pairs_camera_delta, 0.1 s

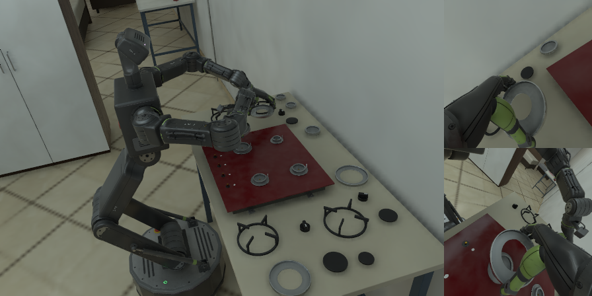R 59 -85 1599, 11 81 58, -37 -50 78, 96, tips 16 -22 118, 21 115 120, 4 115 121, -13 110 120, -28 103 103. L 203 -188 1841, 13 82 56, -94 28 -19, 96, tips 15 22 117, 21 -115 119, 4 -114 121, -12 -109 121, -28 -104 102. Base. Camera 983, -11 -82 -56

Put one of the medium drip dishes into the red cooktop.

R: position x=+42 y=+17 z=-32 rotation rx=+0.7 ry=+4.9 rz=+3.4 thumb thumb_x=-2 thumb_y=+14 thumb_z=+4 index index_x=-1 index_y=-14 index_z=+5 middle middle_x=+1 middle_y=-7 middle_z=+2 ring ring_x=+1 ring_y=-5 ring_z=+1 little little_x=+0 little_y=+1 little_z=-1 | L: position x=+0 y=+0 z=+0 thumb thumb_x=-3 thumb_y=-9 thumb_z=+3 index index_x=-1 index_y=+11 index_z=+4 middle middle_x=+0 middle_y=+6 middle_z=+2 ring ring_x=+1 ring_y=+7 ring_z=+2 little little_x=+0 little_y=-2 little_z=+0 | base forward=+0 left=+0 turn_left=+0.0
